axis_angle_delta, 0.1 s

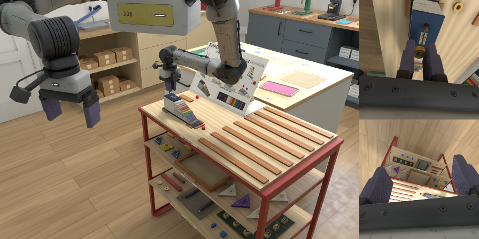R 594 56 438, 0 0 -100, 0 -100 0, 94. L -210 -40 143, 0 0 -100, -84 54 0, 17. Base. Camera 1046 479 757, -81 -31 -51, -34 94 -3

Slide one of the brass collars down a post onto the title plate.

right position: 0.0 0.0 0.0; rotation: 0.03 -1.00 -0.03 0.1
left position: -1.5 -1.3 -0.8; rotation: -0.63 0.75 -0.20 0.3; gripper: 0.0
base: 0.0 0.0 0.0
